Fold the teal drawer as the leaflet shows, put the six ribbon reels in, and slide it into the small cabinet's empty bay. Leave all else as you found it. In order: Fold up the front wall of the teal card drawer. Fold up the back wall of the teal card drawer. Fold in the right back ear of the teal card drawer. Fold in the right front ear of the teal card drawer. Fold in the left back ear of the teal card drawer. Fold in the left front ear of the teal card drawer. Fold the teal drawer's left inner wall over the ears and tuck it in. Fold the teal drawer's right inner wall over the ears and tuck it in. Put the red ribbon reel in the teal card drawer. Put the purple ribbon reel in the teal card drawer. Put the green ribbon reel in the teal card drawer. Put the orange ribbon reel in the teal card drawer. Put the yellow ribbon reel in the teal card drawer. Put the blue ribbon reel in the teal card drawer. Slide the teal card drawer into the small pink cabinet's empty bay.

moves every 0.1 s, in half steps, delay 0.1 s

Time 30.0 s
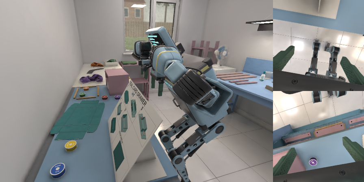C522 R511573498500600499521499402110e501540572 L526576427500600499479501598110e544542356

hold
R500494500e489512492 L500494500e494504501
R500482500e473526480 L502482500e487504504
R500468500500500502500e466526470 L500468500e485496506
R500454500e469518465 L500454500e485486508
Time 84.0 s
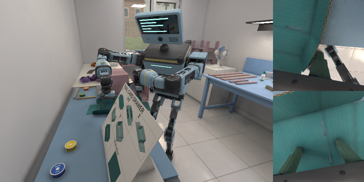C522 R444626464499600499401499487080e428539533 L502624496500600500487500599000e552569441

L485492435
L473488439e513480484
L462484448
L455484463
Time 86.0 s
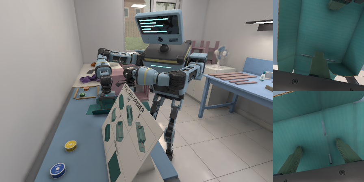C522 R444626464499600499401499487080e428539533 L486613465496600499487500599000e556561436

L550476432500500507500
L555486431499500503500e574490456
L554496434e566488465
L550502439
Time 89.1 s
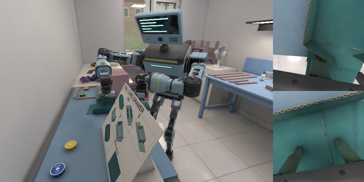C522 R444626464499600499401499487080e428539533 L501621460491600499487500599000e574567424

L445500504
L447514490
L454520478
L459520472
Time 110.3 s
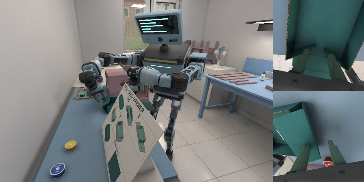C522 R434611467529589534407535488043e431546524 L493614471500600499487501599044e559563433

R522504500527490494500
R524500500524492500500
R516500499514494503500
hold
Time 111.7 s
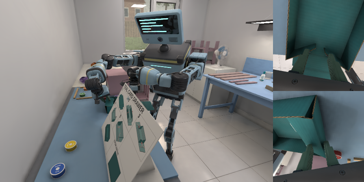C522 R444612468520580556406531488027e440547511 L493614471500600498487501599044e559563433

R500520517514496534497
R496522522513498533490
R489530527514498527500
R487528523512498518494
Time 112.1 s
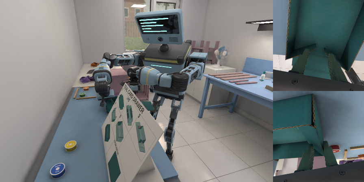C522 R445616472496575565401506487020e443546507 L493614471500600499487501599044e559563433

R489524515510500510500
R488522511
R489514505503500501500
L503520498504498499500
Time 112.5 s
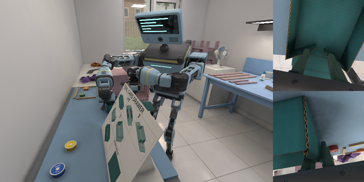C522 R443620475491571569401500487014e444548506 L493614471500600498487502599044e559563433

hold
hold
hold
R497508507501504502497
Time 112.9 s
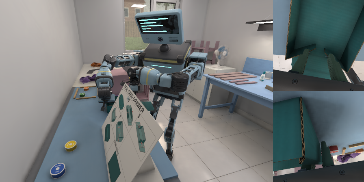C522 R443621475491571570401500487014e444549506 L493614471499600499487501599044e559563433

R498512511501506502500
R496514508500504500497
R496514505
R495518503
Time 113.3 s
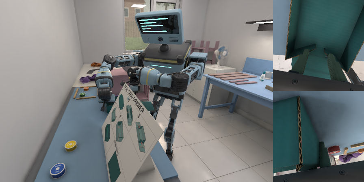C522 R443622476493571570401500490007e443549507 L493614471499600499487501599044e559563433

R495522503502500499497
R495524503
R493528505
R493532505502500499508
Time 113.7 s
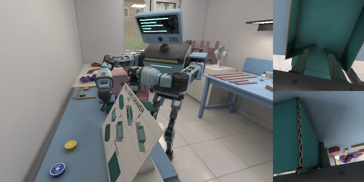C522 R443622476493571570400499490006e443550507 L493614471499600499487501599044e559563433

R493534505
R493536505
hold
R493532505504500499508
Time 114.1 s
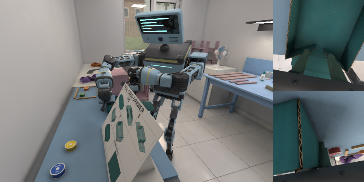C522 R443623476493572569400500490007e443550507 L493614471499600499487501599044e559563433

hold
R495528506
hold
hold
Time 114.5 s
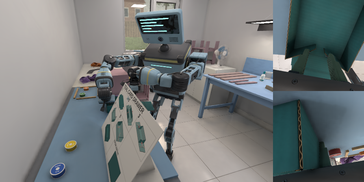C522 R443623476493573568400500490007e442550507 L493614471499600499487501599044e559563433

R495512506 L518500502503502498503
R495500506 L536482507503506498500
R495496506 L534472508e518478483
L524464503500500500494e512476489
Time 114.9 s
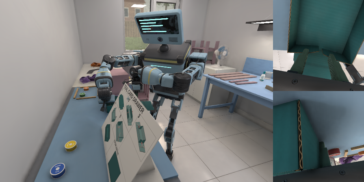C522 R443623476493572569401500490007e442550508 L498610472499600500490500599047e563561430

R499500506504504499500 L521478498500488500500e513492491
R496502505503506501500 L519494492502478499493e516498489
R491502508502512499500 L516504484502478499500
R489502515503518501500 L512504475500482500494
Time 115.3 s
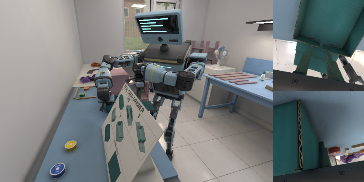C522 R442622477496571570400500495007e441550508 L503607470500600500477500597034e566560428

R490502517503524501500 L506504467500486500500
R489502520502526499500 L502502460502490499494
R488502521502528499500 L497502453502494499500
R489502520502530499500 L495504450500496500494
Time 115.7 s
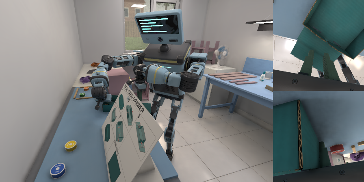C522 R439622481509571569401500514007e437551513 L503608462500600501470499595022e571560425

R492502520502530499500 L494504448498494501500
R494502519502528499500e485500520 L494504448500492500494
R496502515502524499500 L493504451499490498500
R496500512504520499500 L493504458499486498497
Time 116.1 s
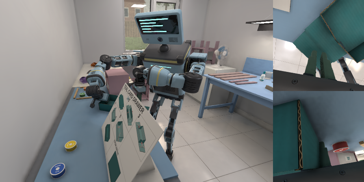C522 R438623484522572566405500532007e435551517 L502608452500600501465499594010e573560424

R497500509503516498500 L500504468500478500500
R499502506502510499500 L507506475500472500495
R499508503 L516508481500470500500
R500514500 L521510485500468500500e522500490
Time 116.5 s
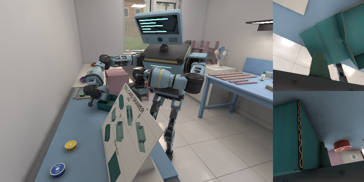C522 R438623486528572564409500541007e433551520 L504609445500600500446500584000e576561422

R499514503 L524514486500466500500
L524518486500464500500
L521520485500464500500
L520520486500466500500
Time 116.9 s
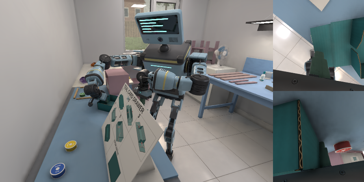C522 R438623486527573562409500541007e432551521 L509613442500600500426500567000e582563420

L520522486500466500500
L520522486502466499500
L518520488502470499500
L513514491500476500500
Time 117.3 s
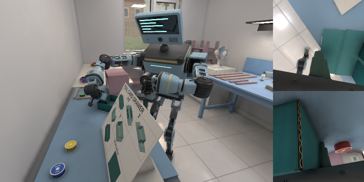C522 R438623486527573562409500541007e432551521 L513617440500600500412500548000e586566419

L507510495
L501504497
hold
hold
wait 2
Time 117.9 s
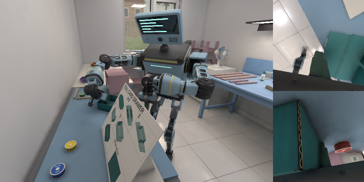C522 R437623486527573562409500541007e432551521 L515618439500600500409500541000e589567419

L496500498500498500500
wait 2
L499502498
hold
L499504498
L501514502
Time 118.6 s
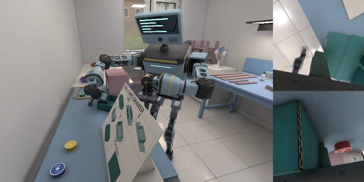C522 R437623486527573562409500541007e432551521 L515618439499600500409499541000e589567419

L502526503
L502530503e501508502
L502530503
L499526503
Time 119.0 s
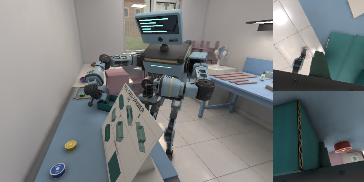C522 R437623486527573562409500541007e432551521 L516623440500600500409500541000e589569419

L497524502
L488512503
L480502506
L485490506
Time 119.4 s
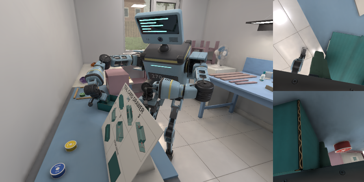C522 R437623486527573562409500541007e432551521 L515627440500600500409500541000e589571419

L485482506
L480472506
L475462505
L477466509
